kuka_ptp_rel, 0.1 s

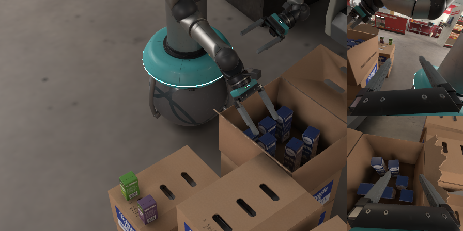R joints 29 -12 15 68 -1 -50 157, 612 -130 547, 72 11 -69, 15 -99 0, 80. L joints 3 42 -35 75 -44 72 -104, 274 93 541, 1 -99 -12, -96 -5 29, 80. Torso joints 10. Camera 1498 -984 1843, -60 36 -72, 55 83 -5

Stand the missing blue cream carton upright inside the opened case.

R: PTP_REL {A1 -0.84, A2 1.01, A3 -0.52, A4 4.14, A5 2.25, A6 -4.21, A7 -1.51}
